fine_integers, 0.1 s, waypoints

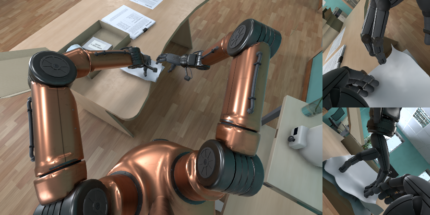R 571 -173 775, 31 43 -84, 50 68 54, 66, tips 12 0 105, 18 79 105, 3 79 105, -10 80 102. L 591 -87 762, 2 -1 -100, -89 46 -2, 66, tips 13 0 104, 17 -79 105, 3 -79 105, -11 -79 102. Camera 40 -16 1401, 43 -12 -90, -26 -97 0
57150,-17284,77503,8911,27220,7914,6603,1249,-1,10493,1760,7852,10519,334,7871,10519,-1036,7962,10172,59059,-8712,76234,-16307,26686,-287,6638,1267,35,10425,1746,-7870,10531,302,-7855,10513,-1064,-7916,10197

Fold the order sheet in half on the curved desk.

56920,-17682,75893,8880,27011,8231,6551,1259,-26,10497,1755,7749,10537,333,7889,10493,-1040,7947,10173,59070,-8705,75911,-16171,26770,-242,6335,1525,-132,10501,1740,-7854,10533,331,-7863,10471,-1022,-7948,10192
